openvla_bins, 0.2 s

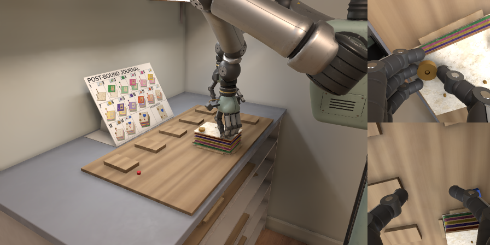R 171 -106 1303, -1 93 37, 78 24 -57, 52, tips 0 -36 145, 23 103 129, 0 34 147, -23 103 129. L 155 36 1050, -1 93 37, -49 -33 81, 22, tips 0 19 144, 23 -14 145, 0 -21 147, -23 -13 145. Base. Camera 1373, 1 -93 -37

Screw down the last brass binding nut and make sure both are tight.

128 128 128 128 128 128 105 128 128 128 128 128 128 128 128 128 128 128 128 128 128 128 127 203 157 14 128 129 128 128 127 128 128 128 128 128 128 128 128 128 128
